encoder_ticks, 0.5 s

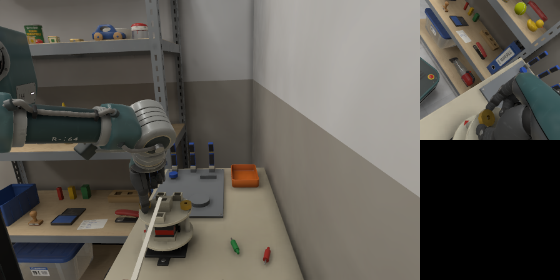R joints 43 80 -61 107 116 -66 -81, 380 -275 103, -1 1 -100, -9 100 1, 12, tips 16 28 124, 15 66 125, 7 44 72, -10 41 64, -21 41 57. Torso joints 813. Base. Camera 389 -793 397, 26 92 -30, 96 -29 -4
2540,2963,1359,3270,3373,1294,1123,12,16,28,124,15,66,125,7,44,72,-10,41,64,-21,41,57,813,0,0,2048

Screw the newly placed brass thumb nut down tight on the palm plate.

2540,2963,1359,3271,3373,1294,1124,6,-2,33,124,32,62,125,7,44,72,-10,41,64,-22,41,56,813,0,0,2048
